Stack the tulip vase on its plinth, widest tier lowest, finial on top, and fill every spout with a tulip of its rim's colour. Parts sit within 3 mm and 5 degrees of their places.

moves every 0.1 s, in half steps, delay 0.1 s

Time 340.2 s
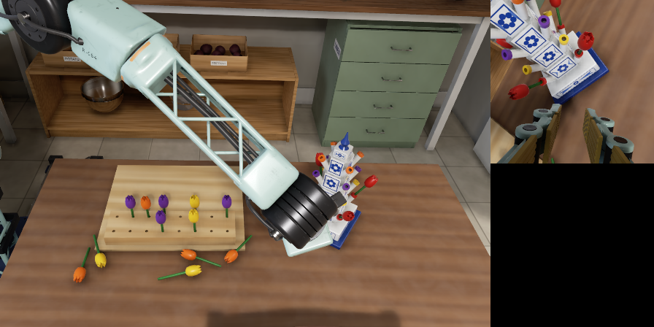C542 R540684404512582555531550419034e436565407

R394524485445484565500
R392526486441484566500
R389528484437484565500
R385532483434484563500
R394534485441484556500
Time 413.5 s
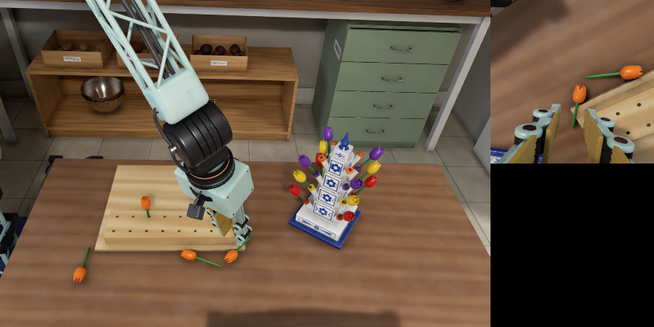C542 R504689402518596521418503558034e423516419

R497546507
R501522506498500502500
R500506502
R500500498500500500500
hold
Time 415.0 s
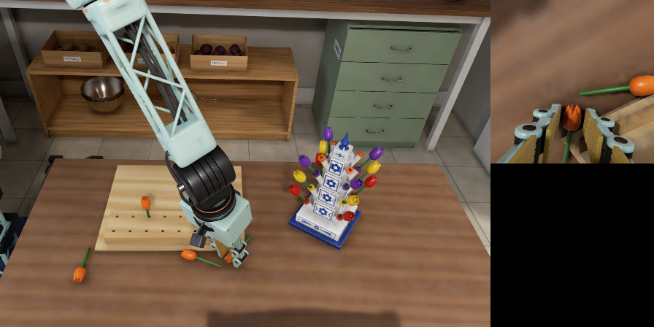C542 R504710404516597521419500559034e431532417

hold
R500498500500500500483
hold
R500500500
hold
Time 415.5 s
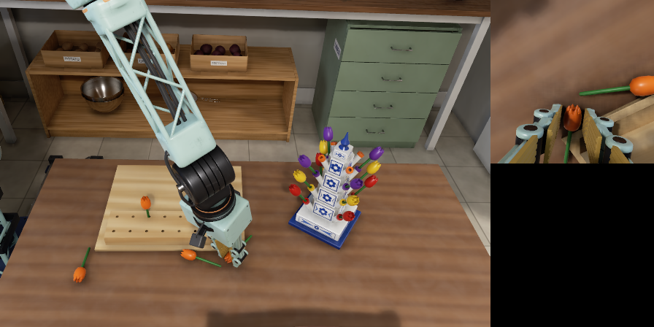C542 R504710404516597521419500559026e431532417

hold
hold
R500500500500500500493
R500500500500500500504
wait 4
R500464500
R502426502
R519404503494490501500
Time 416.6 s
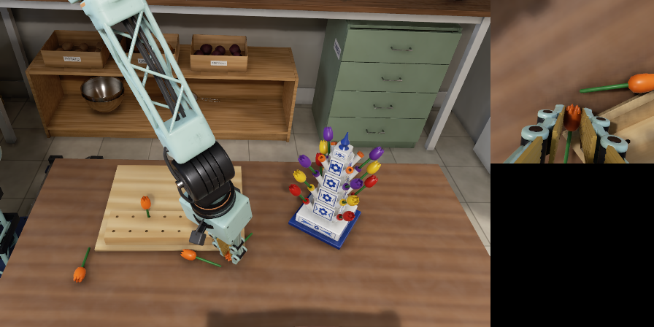C542 R504706404516596521419501559023e430530417

R542408506488476502500
R565410512481466506500
R584404513472458505500
R594408515467456506500
R598410514461458507500
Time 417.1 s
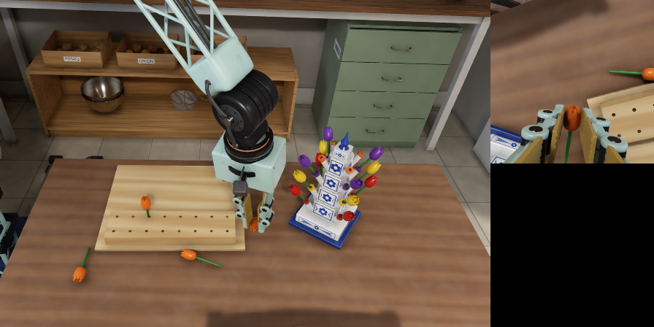C542 R520679407510599509406506533023e429517430

R598410514455460508500
R600412514449462508500
R603414516446466506500
R605414517444470504500
R605416517441476501500
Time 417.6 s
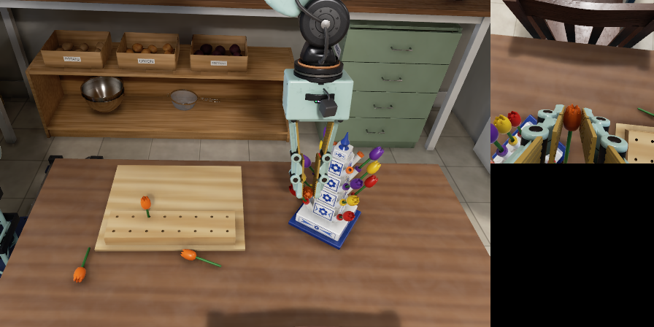C542 R546654411505596473400503495023e438520453

R603420519442480496500
R592434524450484493500
R578454524460488491500
R551484523472492493500
R527506524
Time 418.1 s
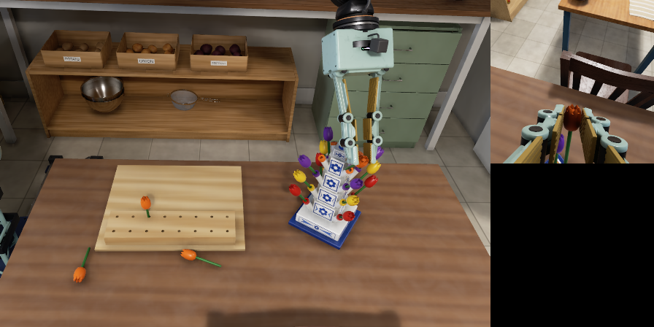C542 R570637417512579440402499480023e447533474

R511512514495496497500
hold
hold
hold
R502504502
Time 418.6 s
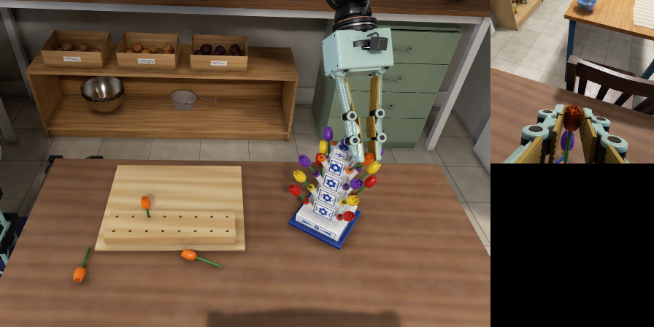C542 R572639419515576437403500478023e448536478

R501508504
R500516510
R497522515
R497526517
R497528515
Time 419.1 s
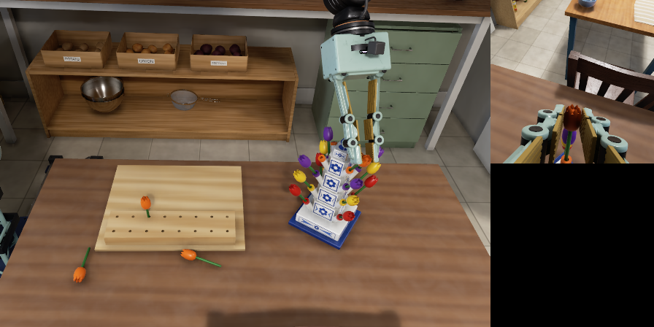C542 R572642422515576437403500478023e449537479

R498520511
R499512504
R498504502
hold
hold
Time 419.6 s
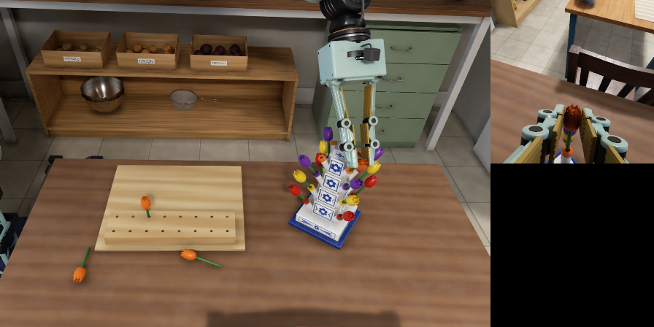C542 R571646424514576437403500478023e449538480

R500500500500500500510
hold
hold
hold
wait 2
R498478509
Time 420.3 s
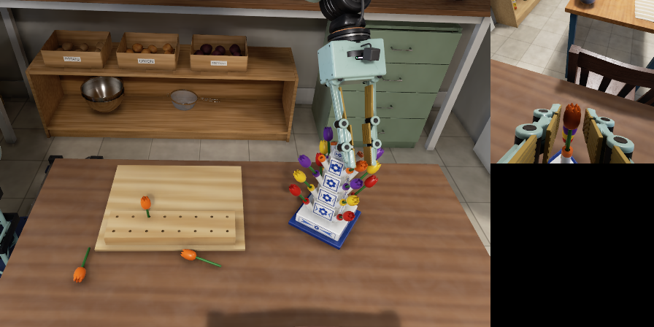C542 R571646424514576437403500478034e449538481

R492458514
R471460509503498506500
R449484497508496511500
R419508482515496517500
R394518475522496520500
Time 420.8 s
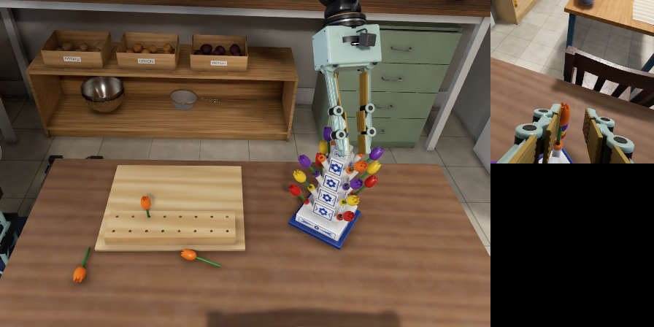C542 R565640425513578439403497476034e445528481

R382528467526496522500
R380532465531496523500
R382536465533498522500
R381538463532500520500
R382538465534502516500
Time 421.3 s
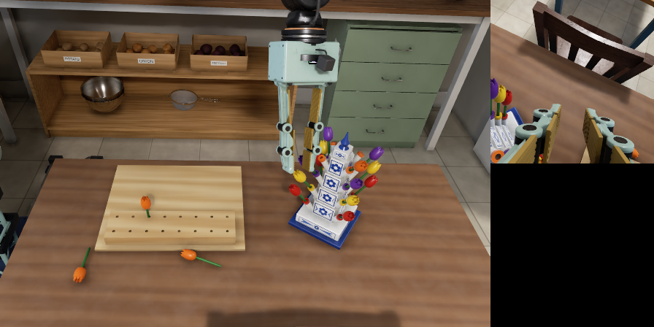C542 R535647417503590457406487468034e434508467

R384540465533502514500
R381540463532502510500
R382542465532504508500
R384540465532506506500
R386542464530508507500
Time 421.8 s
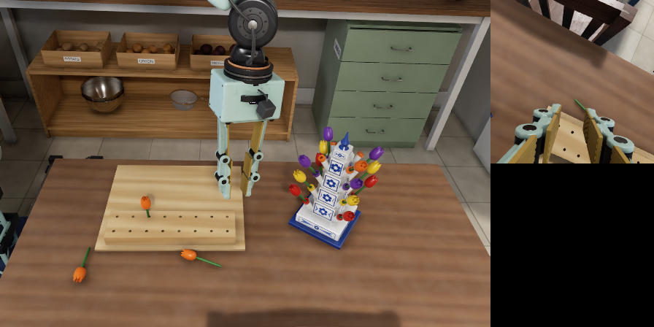C542 R502658408495598482407488465034e422497448

R383544463529510505500
R384542465527510501500
R384542465524512500500
R384544465522512500500
R386546464520514498500
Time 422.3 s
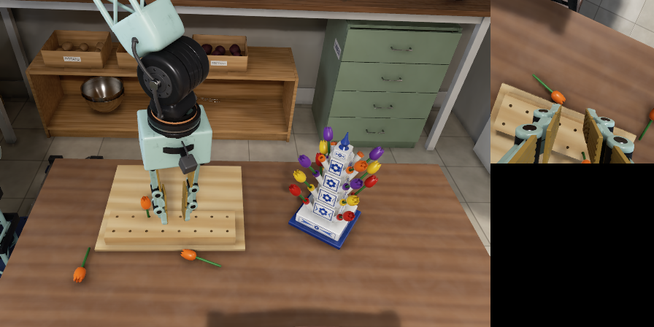C542 R471670399494600506404496471034e410493427

R386546464518516499500
R386546466516516499500
R388548468514516501500
R389550470513518502500
R395552471511518502500
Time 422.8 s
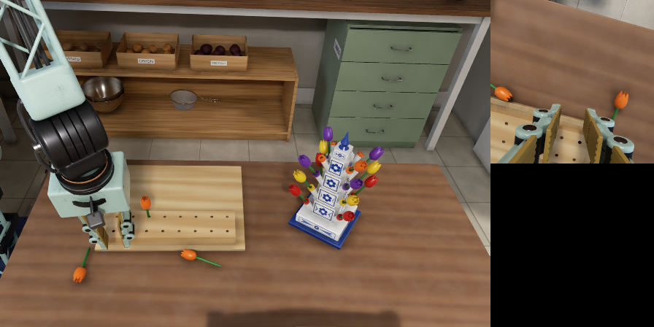C542 R439683389499598522401503485034e398496405

R410552478507514505500
R435550488505510507500
R464544501503504506500
R485538507501500506500
R497522507
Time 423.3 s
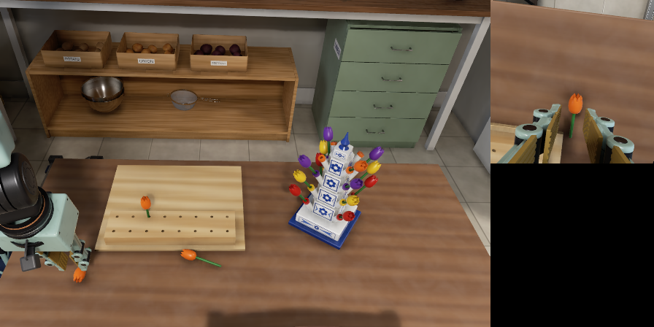C542 R418697384501596530400502497034e391504387

hold
hold
hold
R501518506500500500500
R500536512
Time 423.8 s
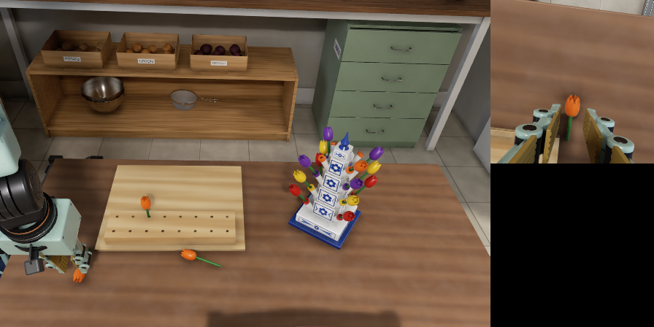C542 R418700385499596529400500497034e393507387

R500540512
R498534511
R499526508
R501520506
R499510504
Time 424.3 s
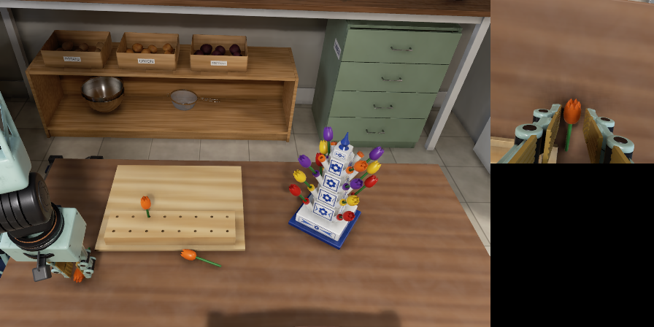C542 R418709388499596530400500497034e397514385

hold
hold
hold
hold
R500500500500498500483
hold
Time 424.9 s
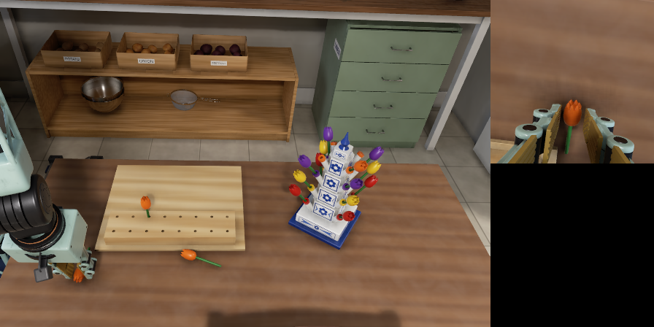C542 R418710389499596529400500496034e397515385

hold
hold
hold
hold
R500500500500500500504
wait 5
R504464501
R511426504
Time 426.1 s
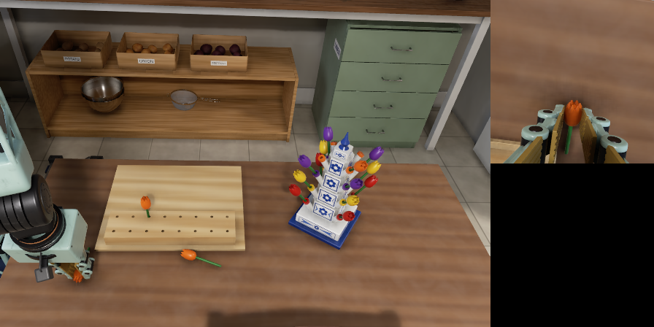C542 R418710389499596530400500496023e397515385

R534404516496502503500
R562408525497504507500
R582412536497502515500
R590420538495502517500
R599428541491504518500
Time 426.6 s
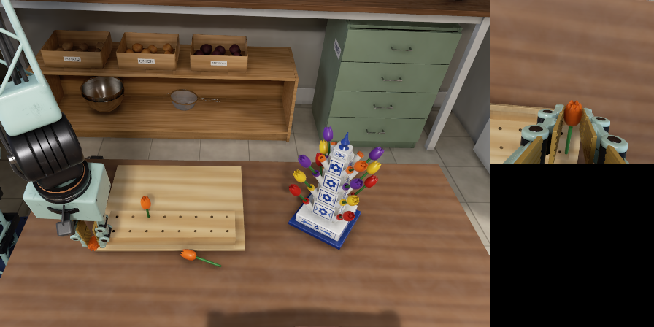C542 R432684395494597525400494498023e397497402

R601434542487504517500
R606436543483506517500
R606438543477508519500
R608440543471508518500
R608442545466510514500
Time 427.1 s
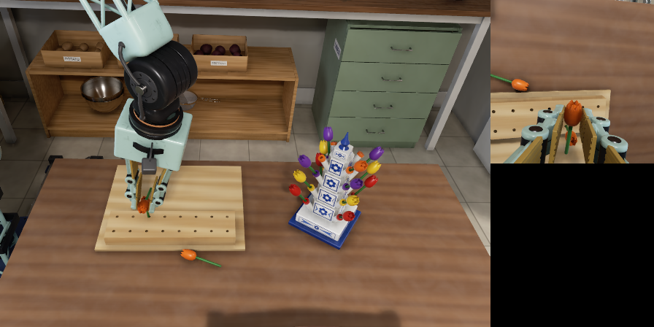C542 R460666406478597510403477507023e410493428

R608446545459514512500
R608446543455516508500
R610446545452516503500
R612448544449516499500
R612450544446518494500
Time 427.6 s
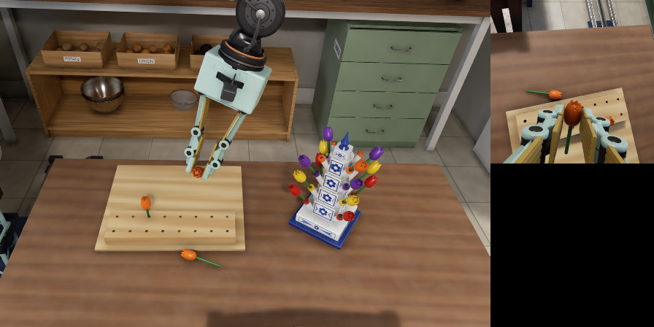C542 R490650418469593478408476531023e424498454

R614452546445520488500
R614454546445520480500
R616460546447518475500
R616468546450518471500
R618478543453516468500
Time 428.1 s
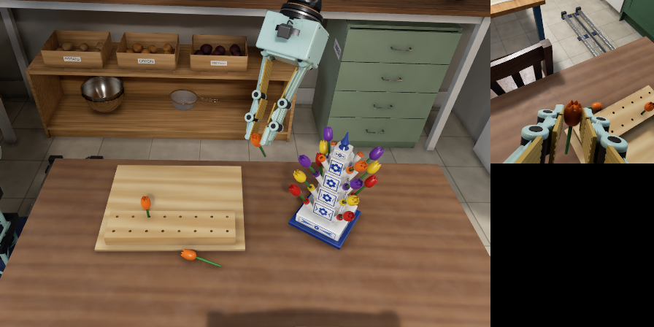C542 R520637431473579445417509554023e438513479

R605496538464510472500
R587514529475504476500
R560526517485500484500
R539530511494496491500
R519522505
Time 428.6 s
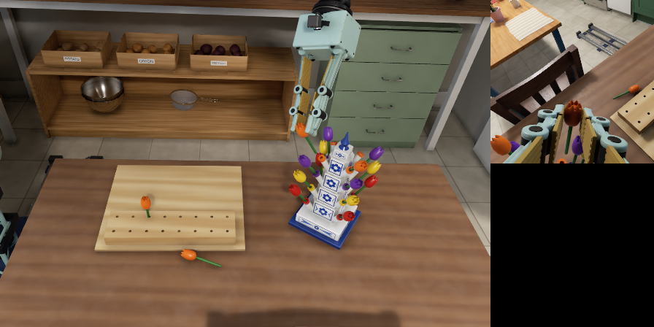C542 R543638439481569431426536557023e449537492

hold
hold
hold
R504504499
R506510499
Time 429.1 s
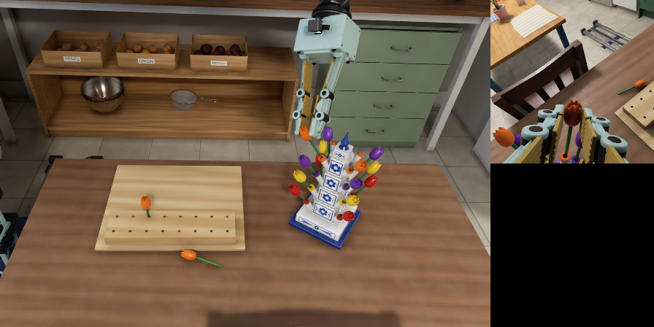C542 R545640439483569430426538555023e449538493

R510518500
R514522501
R517526505
R517528505
R513520502
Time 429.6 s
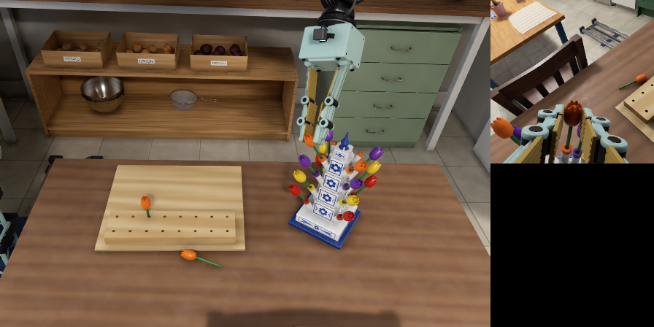C542 R548645440482570431426537556023e452546493

R504512501
R500504500
R500500500
hold
hold
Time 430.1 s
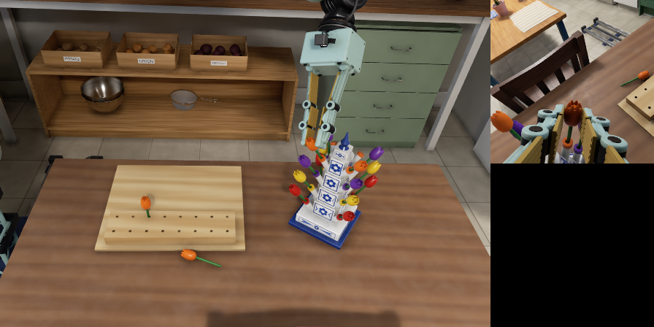C542 R549648440483569430426538555023e453549494

R500500500500500500510
hold
hold
hold
hold
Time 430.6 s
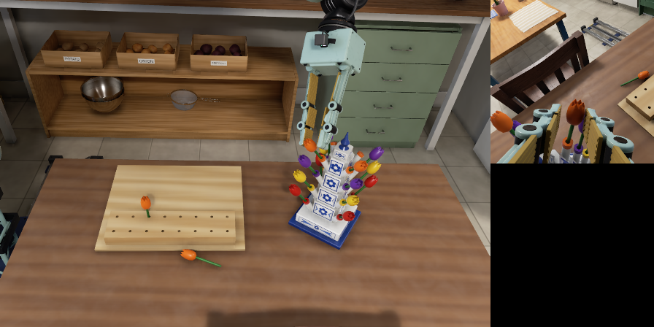C542 R549648440483569430426538555034e453549493

hold
R506482519
R507466537
R499468551504502497500
R487486549508504499500
R456510539513508502500
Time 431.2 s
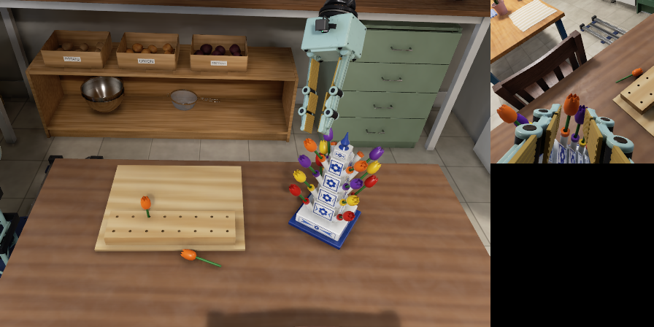C542 R550642448483571431427538557034e452547497

R429530523517516505500
R405540501520524507500
R394548485523532506500
R387548474525538505500
R388544466525542505500
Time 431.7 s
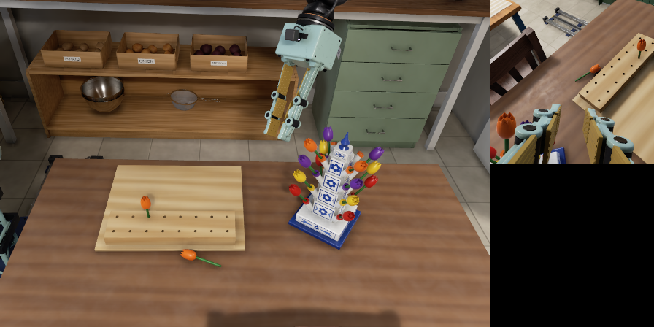C542 R527652451470579446438527574034e447533493

R391546461526544507500
R392544455524546508500
R392542453521548506500
R394544453521550506500
R395544450520550507500
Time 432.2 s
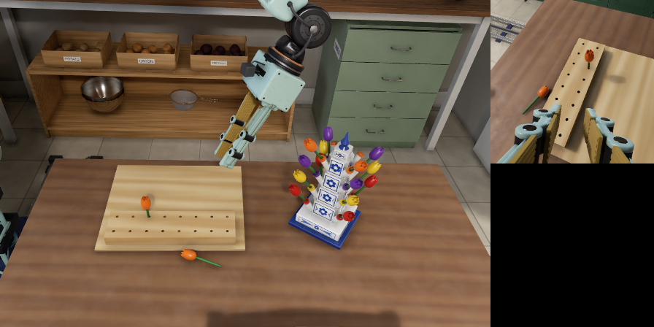C542 R497664439452585477472510595034e443524472

R397546448518550509500
R397546450516548509500
R402548453514544512500
R416548465510532512500
R432544476508520511500
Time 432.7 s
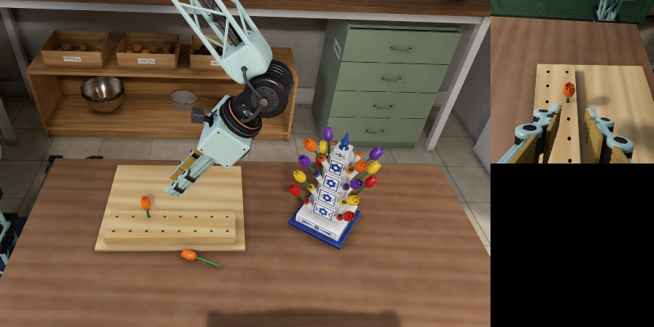C542 R469677427444582510514497599034e437524445

R453538490505510507500
R471530499
R484518503
R494506501498500502500
hold
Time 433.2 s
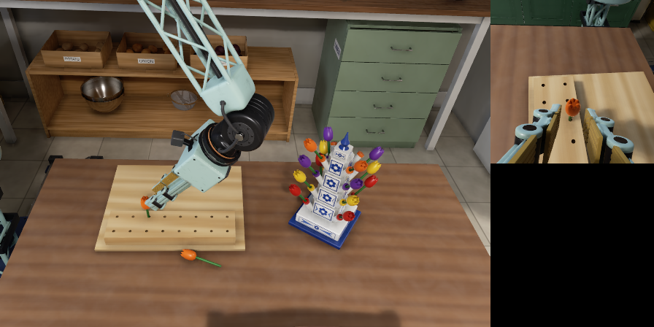C542 R460685425441579517521495598034e437528436

hold
R489514504500500498500
R479530508497500496500
R477532508
R481526506
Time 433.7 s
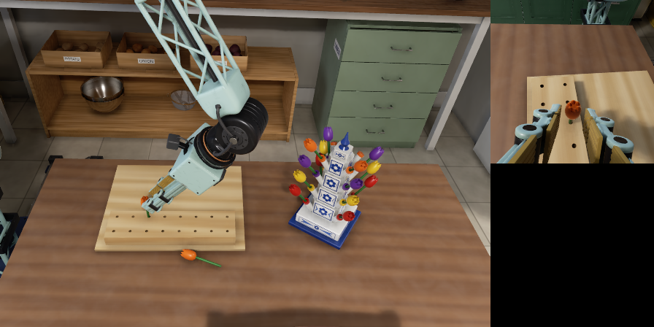C542 R457689426441580516521496598034e437529436

R484522503
R488518502
hold
hold
R500500500
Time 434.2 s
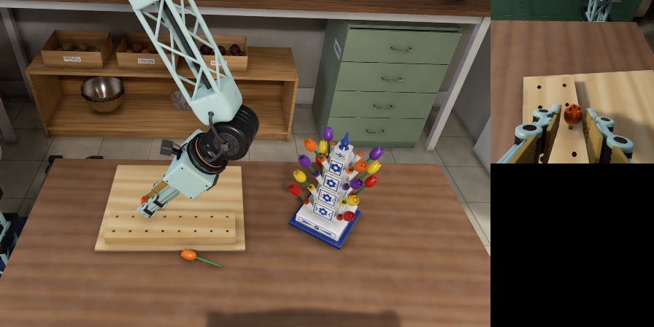C542 R454694427442580516521496598034e438530436

hold
R500500500500500500483
hold
hold
hold
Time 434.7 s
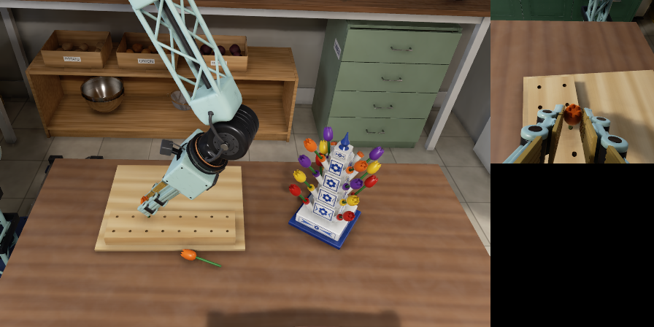C542 R454694427442580516521496598024e438530436

hold
hold
R500470498
R500440498
R507428503497502496500
R522434508493506497500
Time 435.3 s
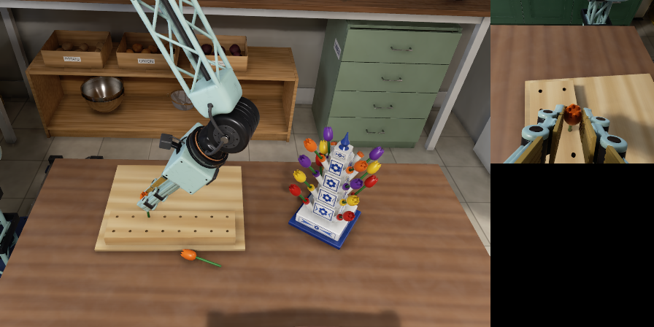C542 R454687427442580515521496598023e436525437

R550436519487514496500
R579440530482520491500
R596444537479524488500
R603448542479530486500
R607450541481534485500
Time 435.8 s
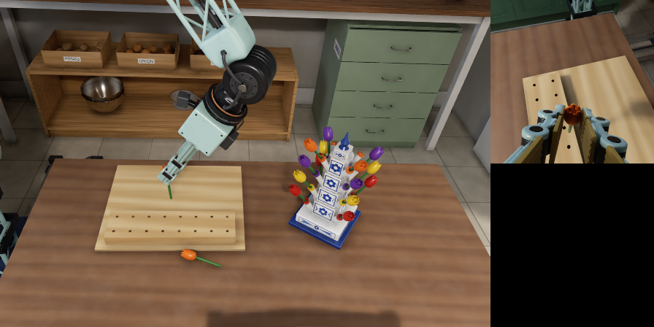C542 R470670433451586511535508593023e432513446

R608452543483536483500
R608454543483536483500
R610456543485538483500
R609458541486540480500
R609460541488540480500
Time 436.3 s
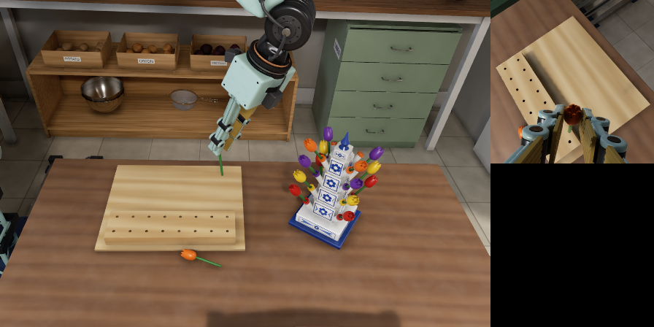C542 R499656444466594508565517574023e433510457

R612458542490542479500
R614460542492542479500
R611462540494538479500
R613462540496536478500
R613466540500536478500
